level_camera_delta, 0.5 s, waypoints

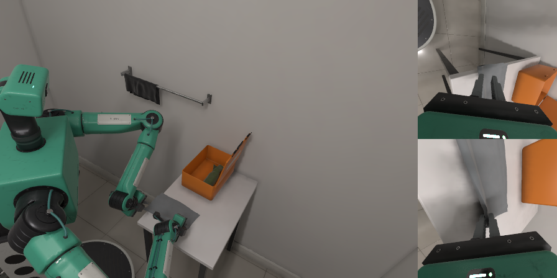R -14 1039 661, 32 74 59, 35 -67 65, 8. L -211 1006 740, 30 80 53, 49 -60 63, 18. Base. Camera 1063, 6 61 79, 99 -10 0

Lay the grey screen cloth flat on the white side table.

R500500500500500500499 L509478510488533530494 B500500500
